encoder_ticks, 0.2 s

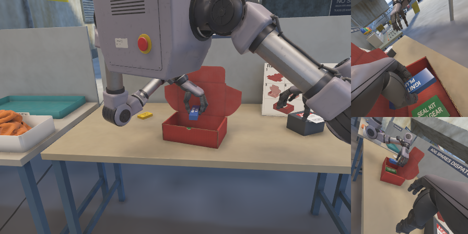R joints -4 53 98 -78 75 104, 385 -302 188, 6 23 -97, 25 94 24, 83, tips 15 -2 125, 25 96 125, 5 96 125, -15 96 122, -38 93 107. L joints -6 6 122 -140 97 130, 329 88 130, -5 -2 -100, -43 90 0, 32, tips 15 -23 124, 22 -69 126, 5 -70 125, -13 -69 122, -32 -68 109. Torso joints 505. Base. Camera -539 -512 520, 72 59 -37, 62 -78 -4
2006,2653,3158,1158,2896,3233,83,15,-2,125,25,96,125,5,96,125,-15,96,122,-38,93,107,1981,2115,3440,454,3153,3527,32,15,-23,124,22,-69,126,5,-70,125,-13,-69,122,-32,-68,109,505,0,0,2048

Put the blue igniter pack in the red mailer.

2005,2651,3159,1158,2895,3233,83,15,-2,125,25,96,125,5,96,125,-15,96,122,-38,95,107,1977,2005,3396,346,3138,3465,17,16,-37,121,21,-60,123,5,-70,125,-13,-66,121,-33,-67,109,505,0,0,2048
